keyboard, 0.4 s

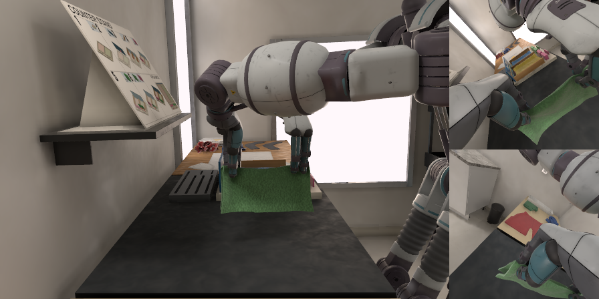R 186 220 902, -1 100 -2, -7 -2 -100, 1, tips 22 36 153, 31 57 153, 7 57 153. L 13 221 918, -1 100 0, -8 0 -100, 0, tips 22 -45 154, 30 -66 156, 6 -65 155. Base. Camera 434, -1 18 98, 100 4 0

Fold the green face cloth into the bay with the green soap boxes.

R> d4 r8 w61 x1 L> d4 r7 w61 x1
